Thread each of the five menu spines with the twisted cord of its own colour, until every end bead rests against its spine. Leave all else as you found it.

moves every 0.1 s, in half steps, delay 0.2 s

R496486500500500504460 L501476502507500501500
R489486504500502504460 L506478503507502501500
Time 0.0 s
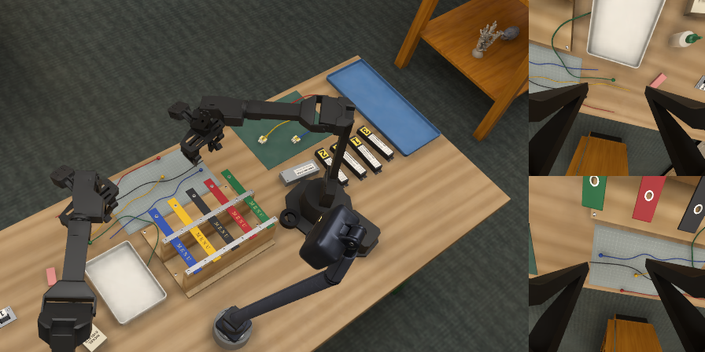C554 R512855512502600500436501423066 L447849446500600498435498424066

R479488507500504504460 L516480507504504500500
R463492512497514506466 L529472511511516499500
R449498515491532512500 L546460516518532495500
R439506518483552514500 L557452520526552492500
R433514519478568517500 L565444521534568490500
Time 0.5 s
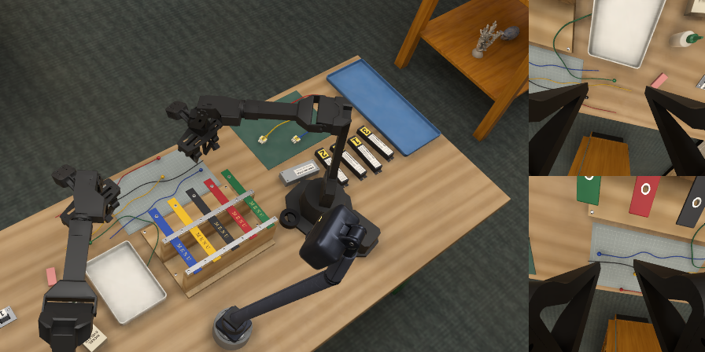C554 R510855512502600499434500425034 L449849446500600498432499426066

R433520519470578517500 L565438518538578490500
R436524517467584514500 L564438517542580490500
R443528516464586509500 L561438514545582491500
R448532513462586505500 L561438514546582492500
R451534511459584500500 L558436513549580493500
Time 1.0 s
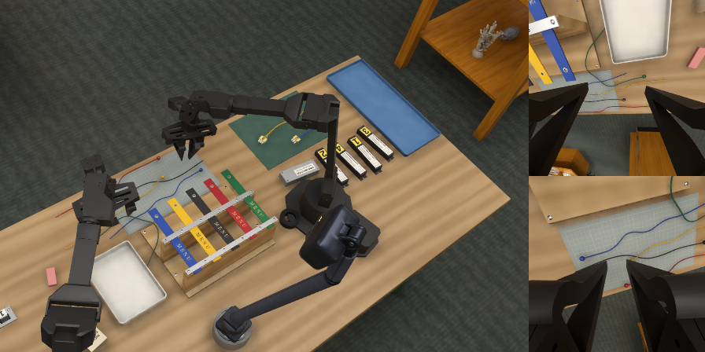C554 R500862514491598483407486466022 L460845451510599513406514468066

R452536509458582498500 L561434514550580495500
R455540509456580495500 L562434513551578497500
R455540509457578492500 L565434514554578497500
R460540511458568491500 L568434515555576499500
R465536511465558490500 L572436514555572499500
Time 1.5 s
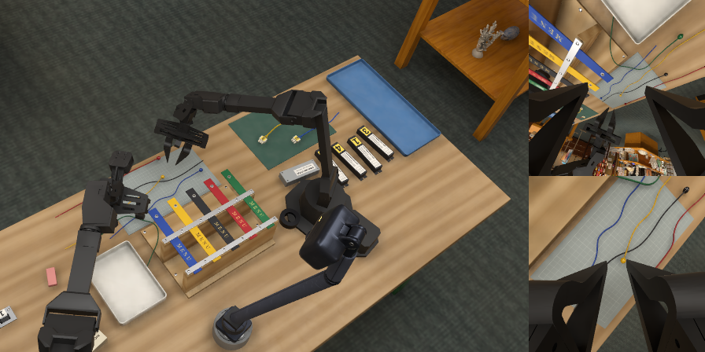C554 R492870516480592467403486519022 L469841454524593528404518522066

R469528510474542494500 L569444516548562500500
R474518510484528500500 L565456518541552500500
R475506509 L554466518530538499500
L542474513520524498500
L529480511511514499500
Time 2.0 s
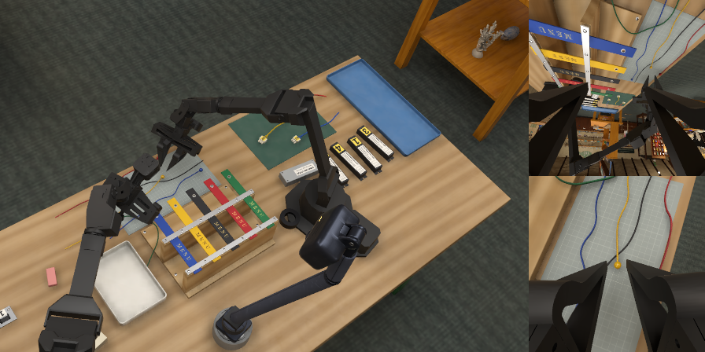C554 R486879516473585455416502555022 L482835458541582540428502570066

L520476507
hold
hold
R489486509
R490498506
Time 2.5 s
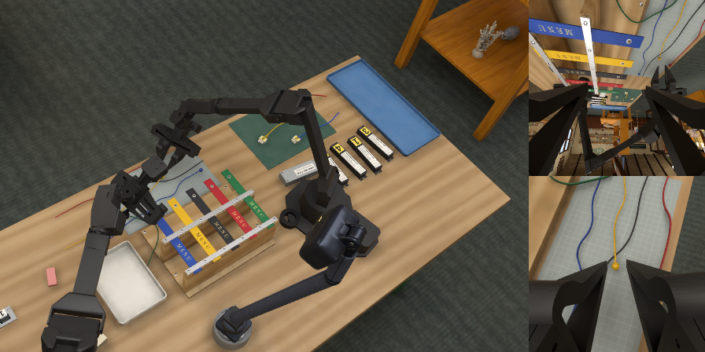C554 R486881516472585455417503556022 L485836459544581539434500575066

R492514502
R495526498
R499534494
R501530493
R500522491
R499512489
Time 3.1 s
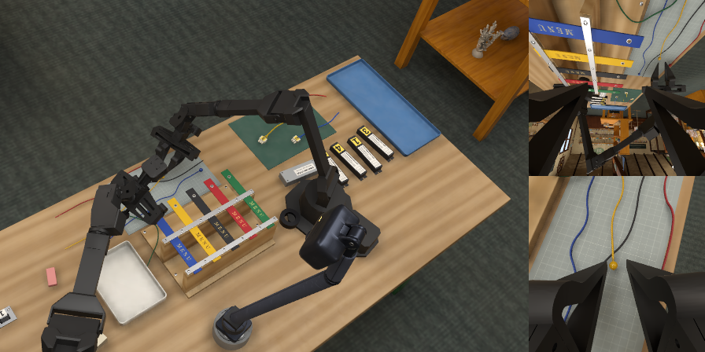C554 R485885517471585456418502557022 L485836459544581539434500575066

R497506490
hold
hold
hold
R496492493501498502497
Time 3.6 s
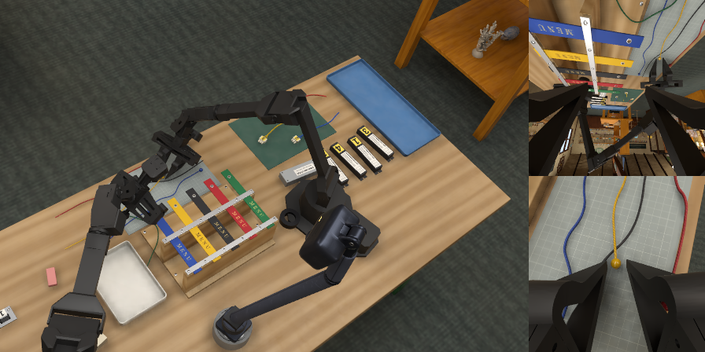C554 R486889516471585456418502558022 L485836459544581539434500575066

hold
R494492494502498503497
hold
R493492495502500503497
hold
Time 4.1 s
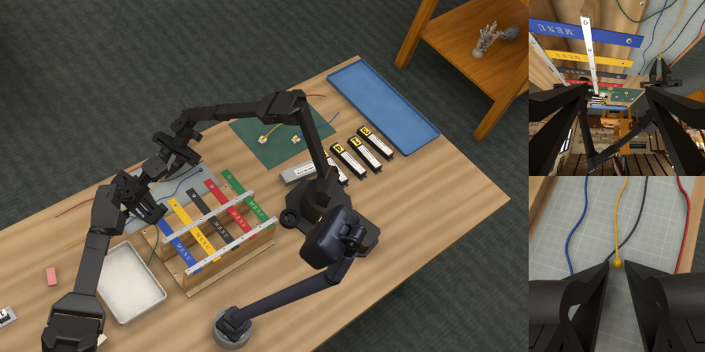C554 R486889516471585455418502557018 L486836459544581539434500575066

R491492496502500503497
hold
R489492497502500503497
hold
R490492499502500503497
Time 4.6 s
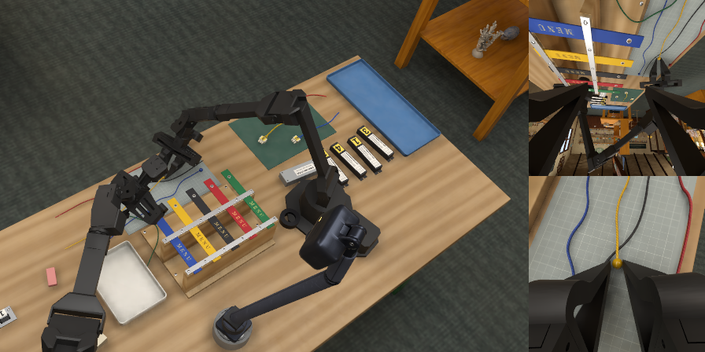C554 R487889515472585455418503557014 L486836459544581539434500575066

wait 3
R485464497502498508500
R481436495504494511500
R481402490509484520500
R478370485517474530500
R484348479528460542500
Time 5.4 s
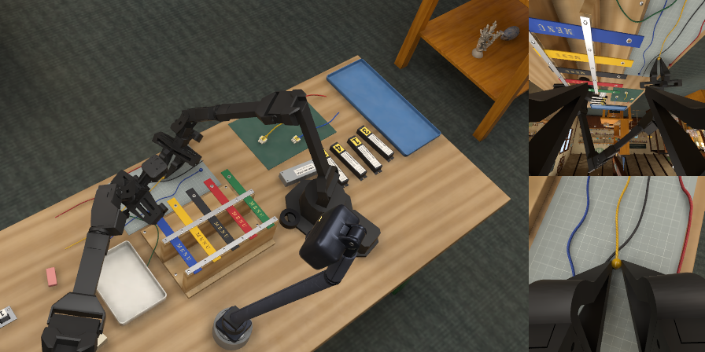C554 R487889515472585455418503556011 L486836459544581539434500575066

R488340475537448550500
R491334471544440558500
R494336469550438561500
R496340468553438562500
R497342467556438563500
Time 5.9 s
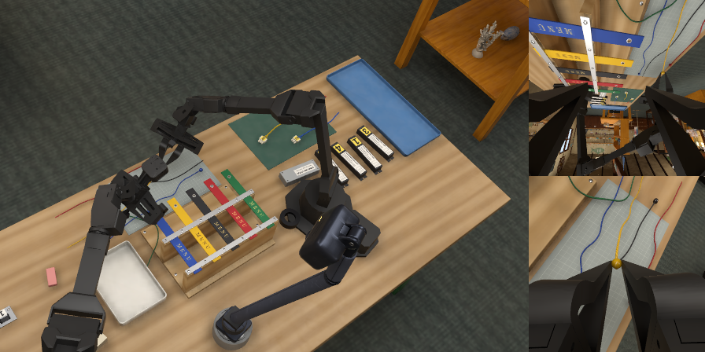C554 R485867512464585460408476531011 L486836459544581539434500575066

R496340468560438562500
R496336468563438563500
R495336466565440562500
R494334464568442563500
R496334461571444561500
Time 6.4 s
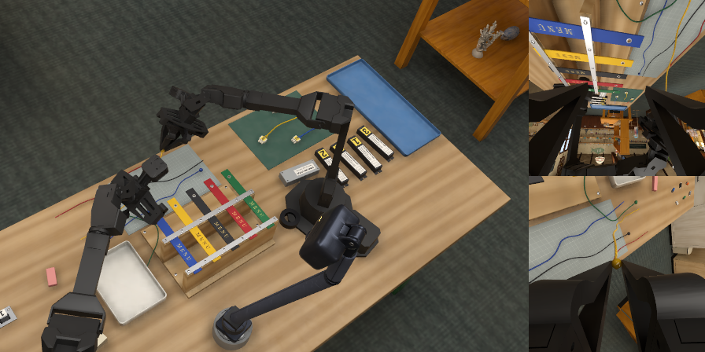C554 R485842507448580472423441476011 L486836459544581539434500575066

R502334460573446560500
R509332458575448559500
R513330458576450558500
R517324456575454556500
R519320452576456554500
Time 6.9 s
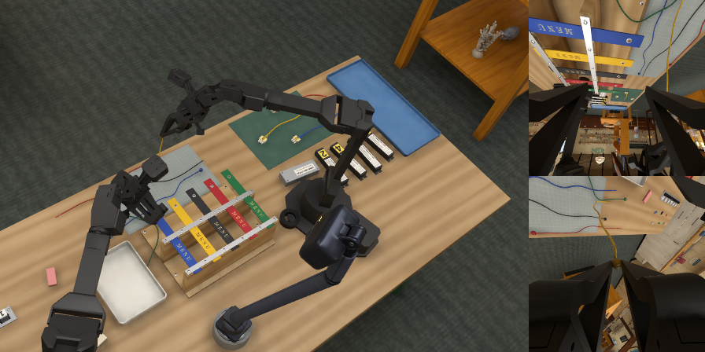C554 R484817500430569483464445425011 L486836459544581539434500575066

R525316447573460553500
R529318442570462550500
R532330438559468543500
R532346438546472534500
R536366441529478523500
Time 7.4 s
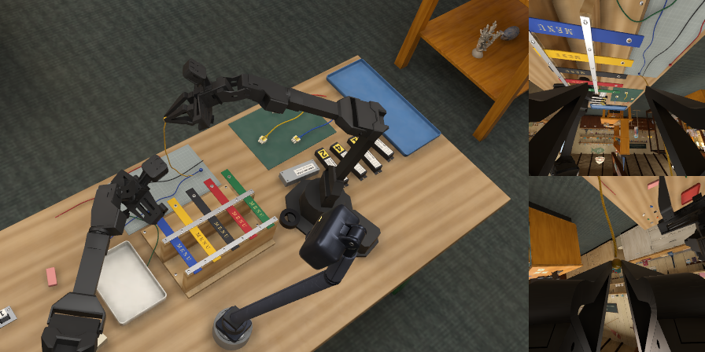C554 R487790492415552490503485401011 L486836459544581539434500575066

R538384444515482514500
R537410447505486509500
R534430451501486506500
R535442460499488507500
R534452471500492509500
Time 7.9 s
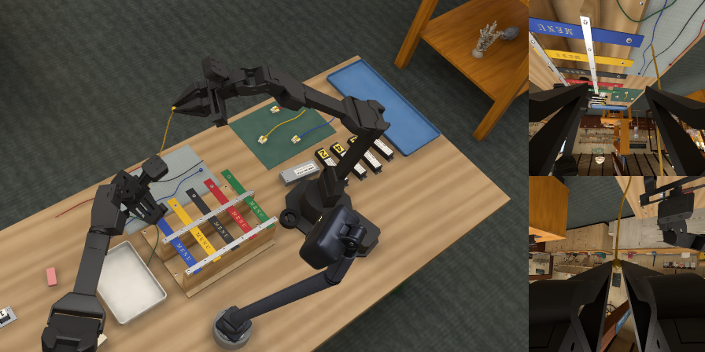C554 R492768480411544487518507402011 L486836459544581539434500575066

R526470481
R519482489499496507500
R516492496
R512500498
R512502500
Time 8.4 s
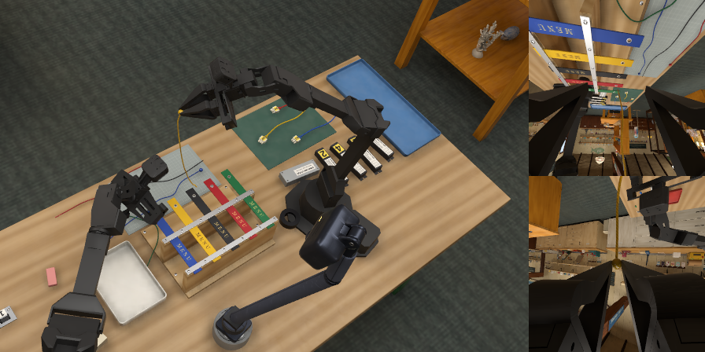C554 R495764475412543483523508403011 L486836459544581539434500575066

R513498502
R513494502
R513490502
hold
hold
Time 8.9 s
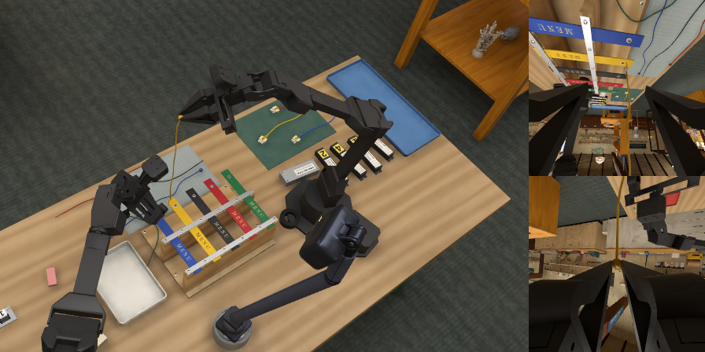C554 R496768474412544482524508403011 L486836459544581539434500575066

hold
hold
hold
hold
L506476503
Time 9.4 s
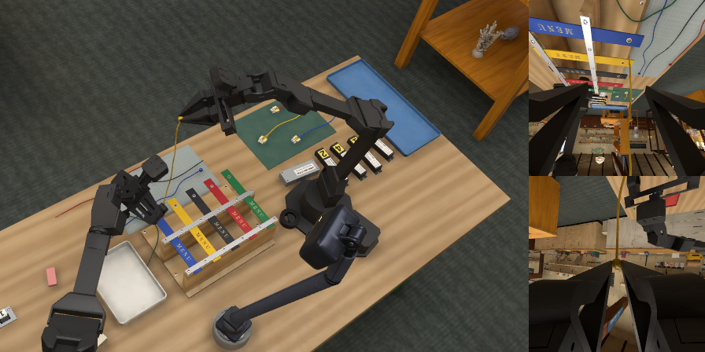C554 R496769474412544482524508403011 L486836459544581539434500575066

hold
hold
hold
hold
hold
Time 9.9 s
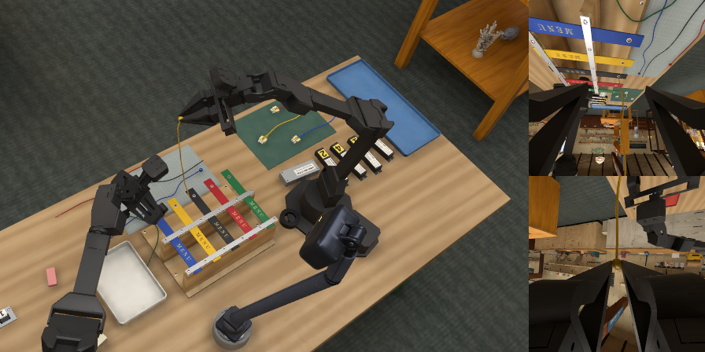C554 R496769474412544482524508403011 L486835459544581539434500575066

hold
hold
hold
hold
hold
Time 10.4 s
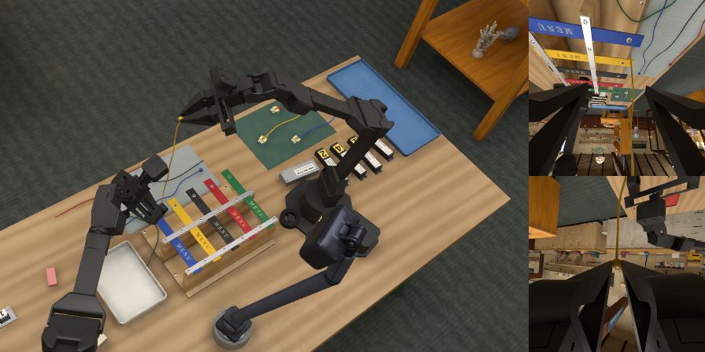C554 R496769474412544482524508403011 L486835459544581539434500575066

hold
hold
hold
hold
hold
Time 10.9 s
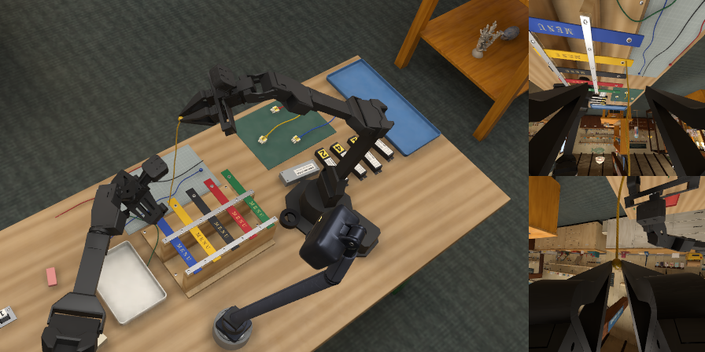C554 R496769474412544482524508403011 L486835459544581539434500575066

hold
hold
hold
hold
hold
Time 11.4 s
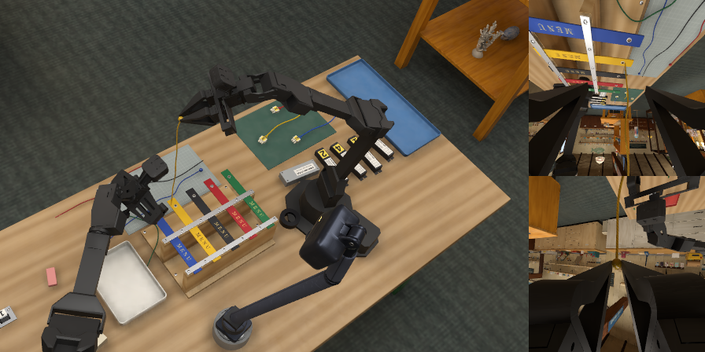C554 R496769474412544482524508403011 L486835459544581539434500575066

hold
hold
hold
hold
hold
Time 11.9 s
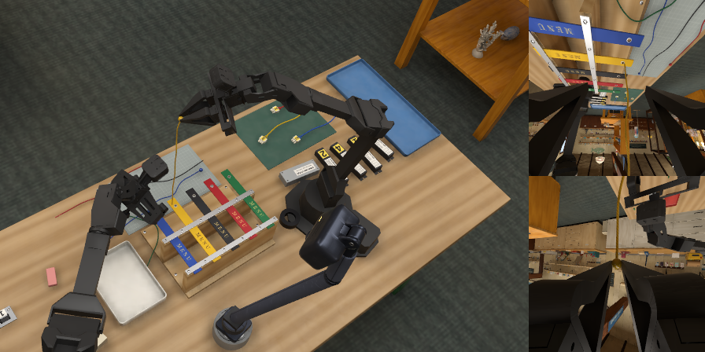C554 R496769474412544482524508403011 L486835459544581539434500575066

hold
R516480507
R520480512
R524480514
R521480518
